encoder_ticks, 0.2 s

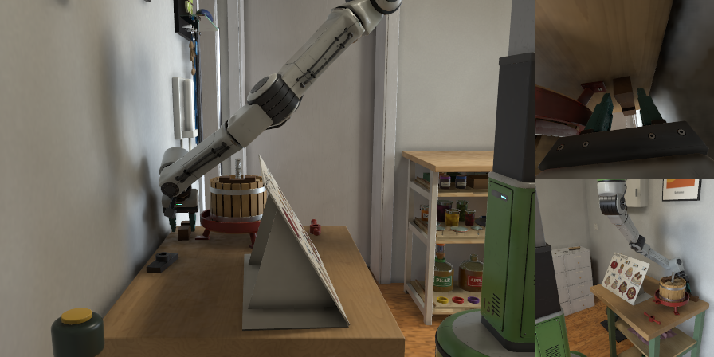R joints -32 47 97 43 -98 -48 87, 842 -123 41, 4 -50 -87, 100 7 0, 44. Torso joints 596. Base. Camera 573 1255 410, 2 -99 -17, -100 -1 -1
1681,2586,3152,2537,931,1501,3036,44,596,0,0,2048

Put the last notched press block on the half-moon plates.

1680,2586,3152,2538,931,1501,3034,4,596,0,0,2048
